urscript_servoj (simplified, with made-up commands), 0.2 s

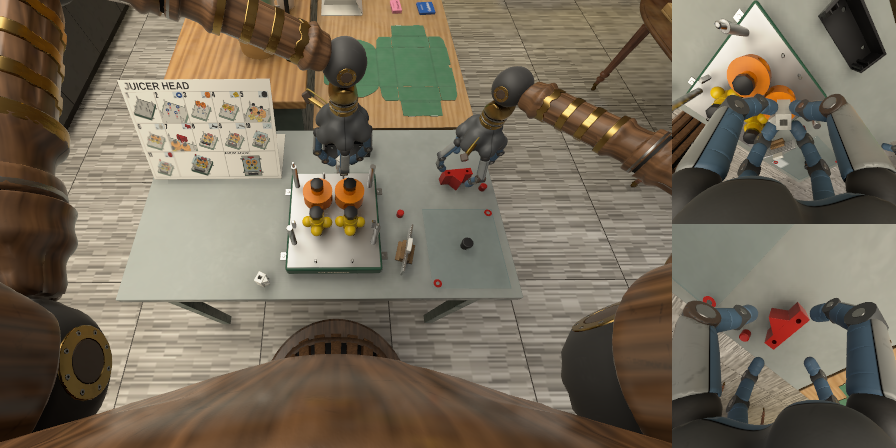R joints 63 72 -101 97 71 -81 31, 660 -389 89, 0 0 -100, 99 11 0, 104, tips 0 -62 179, 61 0 179, 0 62 179, -62 0 179. L joints 18 103 -116 107 95 -61 -91, 597 -18 197, 1 -1 -100, 100 7 1, 29, tips 0 24 178, 25 -1 179, 0 -25 179, -24 1 178. Torso joints 414. Base. Head 0 64. Camera 100 -2 837, 43 0 -90, 0 -100 0
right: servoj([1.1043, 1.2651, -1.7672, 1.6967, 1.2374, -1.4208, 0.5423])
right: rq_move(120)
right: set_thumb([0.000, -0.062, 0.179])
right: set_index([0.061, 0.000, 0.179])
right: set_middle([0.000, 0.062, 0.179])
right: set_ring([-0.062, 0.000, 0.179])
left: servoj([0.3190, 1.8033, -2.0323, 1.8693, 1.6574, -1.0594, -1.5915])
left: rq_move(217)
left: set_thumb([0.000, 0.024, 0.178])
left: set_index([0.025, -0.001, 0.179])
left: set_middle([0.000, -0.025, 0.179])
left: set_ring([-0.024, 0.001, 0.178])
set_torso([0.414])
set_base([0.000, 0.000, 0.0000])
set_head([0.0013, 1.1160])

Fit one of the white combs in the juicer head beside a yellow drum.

right: set_thumb([0.000, -0.061, 0.179])
right: set_index([0.062, 0.000, 0.179])
left: servoj([0.2582, 1.7993, -2.0126, 1.9330, 1.6382, -1.0741, -1.8036])
left: rq_move(236)
left: set_thumb([0.000, 0.016, 0.175])
left: set_index([0.014, 0.000, 0.173])
left: set_middle([0.000, -0.013, 0.173])
left: set_ring([-0.014, -0.001, 0.173])
set_base([0.000, 0.000, -0.0002])
